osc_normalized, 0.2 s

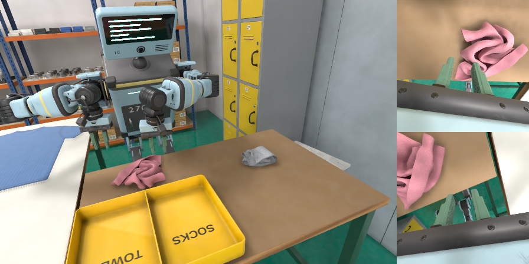R 411 -233 930, 4 -2 -100, -20 -98 1, 32. L 542 -26 925, -10 -2 -99, -18 -98 4, 33. Base. Camera 1279 -113 1333, -85 29 -43, 35 93 -6

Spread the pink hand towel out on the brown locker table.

[-0.016, 0.302, -0.070, -0.036, -0.054, 0.323, 0.42, 0.112, -0.022, -0.187, -0.059, 0.121, -0.234, 0.40, 0.000, 0.000, 0.000]
